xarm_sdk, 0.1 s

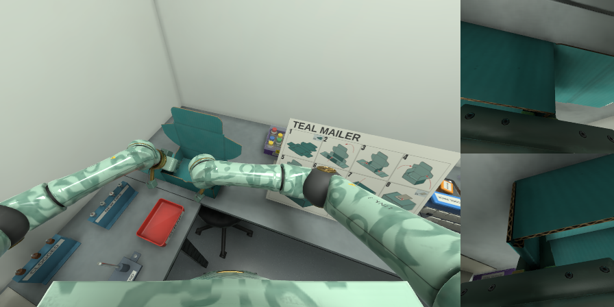R 456 32 32, 47 -17 -87, 35 94 0, 9. L 518 232 19, 45 -17 -88, 36 93 0, 3. Base. Head 0 50. Camera 124 0 565, 64 0 -77, 0 -100 0
right.set_servo_cartesian([456.2, 31.9, 31.6, 179.8, 29.9, 159.4])
right.set_gripper_position(68)
left.set_servo_cartesian([517.9, 231.6, 18.6, 179.7, 28.8, 158.6])
left.set_gripper_position(21)
base.move(0.0, 0.0, 0.0)
head.move(0.0, 49.9)

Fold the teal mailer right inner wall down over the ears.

right.set_servo_cartesian([456.3, 30.1, 22.6, 179.8, 31.5, 159.4])
right.set_gripper_position(61)
left.set_servo_cartesian([517.3, 229.6, 14.9, 179.5, 29.2, 158.3])
left.set_gripper_position(0)
base.move(0.1, -0.1, 0.0)
